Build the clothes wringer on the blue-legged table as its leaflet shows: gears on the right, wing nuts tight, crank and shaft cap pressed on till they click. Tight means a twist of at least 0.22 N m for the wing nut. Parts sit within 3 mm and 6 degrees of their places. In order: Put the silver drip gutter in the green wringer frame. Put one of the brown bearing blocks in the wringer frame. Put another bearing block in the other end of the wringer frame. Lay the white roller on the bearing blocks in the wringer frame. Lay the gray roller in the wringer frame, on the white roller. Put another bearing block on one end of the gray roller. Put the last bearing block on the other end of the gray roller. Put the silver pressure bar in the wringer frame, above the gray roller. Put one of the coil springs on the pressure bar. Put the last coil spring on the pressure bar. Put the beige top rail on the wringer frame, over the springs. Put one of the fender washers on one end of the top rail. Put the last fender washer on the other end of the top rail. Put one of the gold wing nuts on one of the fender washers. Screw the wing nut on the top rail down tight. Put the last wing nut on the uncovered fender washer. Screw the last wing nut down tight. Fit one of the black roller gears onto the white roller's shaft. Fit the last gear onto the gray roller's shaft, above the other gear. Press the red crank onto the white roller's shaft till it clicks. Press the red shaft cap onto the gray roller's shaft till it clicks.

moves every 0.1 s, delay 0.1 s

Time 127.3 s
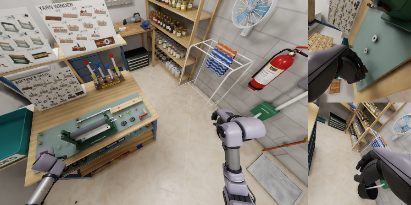C555 R589638314502600505514495599016t515531624i522563625m505562625r489540566l473538559e587644227 L323698273458587475555502417018t515469624i522435625m505439625r488457556l472460550e383628192 E500555

L501509501t502488497i499506499m500504498
Lt502490497i500505499m500503498
hold
hold
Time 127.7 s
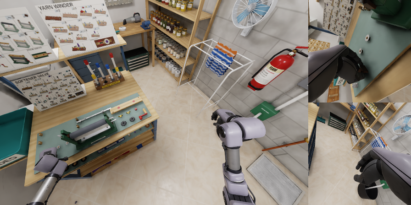C555 R589638314502600505514495599016t515531624i522563625m505562625r489540566l473538559e587644227 L324702274456586475549500413017t515469624i522435625m505439625r488457556l472460550e385630193 E500555

L500500500501504498500
L499500500502509496500
L498500500502511495500
L499500500502510495500
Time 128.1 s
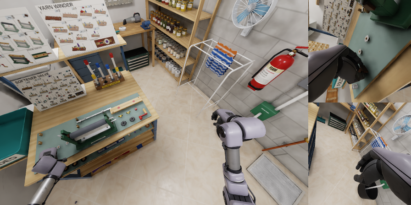C555 R589638314502600505514495599016t515531624i522563625m505562625r489540566l473538559e587644227 L324702274457588479544500410017t515469624i522435625m505439625r488457556l472460550e383628192 E500555

L500500500502507497500
L500500500
hold
hold
